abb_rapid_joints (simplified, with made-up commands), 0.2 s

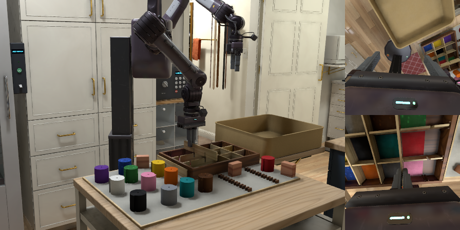R joints 33 103 -77 135 -49 -22 -7, 217 -372 86, 1 -3 -100, -84 -55 0, 3. L joints 151 -8 -134 96 -27 55 -159, 441 -55 373, 0 0 -100, 0 -100 0, 110. Torso joints 884. Base. Camera 108 -1868 523, 2 98 -21, 100 -2 1
T_ROB_R: MoveAbsJ [33.2,103.0,-77.3,134.9,-49.3,-21.9,-7.4], v10, fine, tool0;
T_ROB_R: g_MoveTo 2.9;
T_ROB_L: MoveAbsJ [151.2,-7.7,-134.3,96.4,-27.2,54.8,-158.6], v10, fine, tool0;
T_ROB_L: g_MoveTo 110.0;
Set_torso [883.8];
Set_base [0.0,0.0,0.0];

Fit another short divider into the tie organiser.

T_ROB_R: MoveAbsJ [33.0,102.8,-77.6,134.7,-48.8,-21.7,-7.6], v20, fine, tool0;
T_ROB_R: g_MoveTo 0.0;
Set_base [0.0,0.1,0.0];
